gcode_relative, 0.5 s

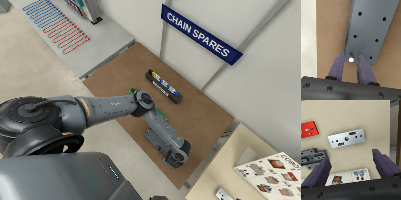R 340 -486 187, 0 0 -100, 0 100 0, 94. L 245 -76 53, -1 0 -100, 100 3 -1, 30. Base. Head 47 69. Camera 198 41 921, 25 27 -93, 73 -68 0

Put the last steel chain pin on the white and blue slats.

T2 G91 G1 X0.0 Y0.0 Z4.0 A0.0 B0.0 C0.0 S0.4
